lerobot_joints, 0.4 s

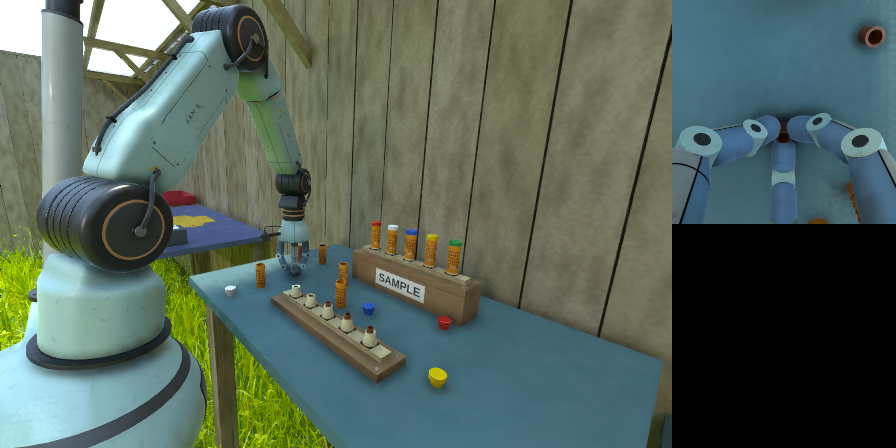R joints -24 25 115 -5 33 -33, 390 178 21, -1 0 -100, 49 87 -1, 7, tips 0 -12 146, 10 6 146, -10 5 146. Torso joints 280. Base. Camera -57 -517 346, 64 74 -22, 76 -65 2
{"j1.pos": -23.5, "j2.pos": 25.4, "j3.pos": 114.8, "j4.pos": -5.4, "j5.pos": 33.4, "j6.pos": -32.8, "grip.pos": 5, "thumb_x.pos": 0.0, "thumb_y.pos": -11.8, "thumb_z.pos": 145.9, "index_x.pos": 9.6, "index_y.pos": 5.8, "index_z.pos": 146.2, "middle_x.pos": -9.8, "middle_y.pos": 5.1, "middle_z.pos": 146.2, "t1.pos": 280.3, "forward.pos": 0.0, "left.pos": 0.0, "turn_left.pos": 0.0}

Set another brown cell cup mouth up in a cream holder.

{"j1.pos": -14.4, "j2.pos": 16.8, "j3.pos": 123.2, "j4.pos": -3.5, "j5.pos": 33.1, "j6.pos": -43.5, "grip.pos": 0, "thumb_x.pos": 0.0, "thumb_y.pos": -8.6, "thumb_z.pos": 144.4, "index_x.pos": 4.5, "index_y.pos": 3.0, "index_z.pos": 143.4, "middle_x.pos": -4.9, "middle_y.pos": 2.7, "middle_z.pos": 143.7, "t1.pos": 280.3, "forward.pos": 0.0, "left.pos": -0.1, "turn_left.pos": 0.0}
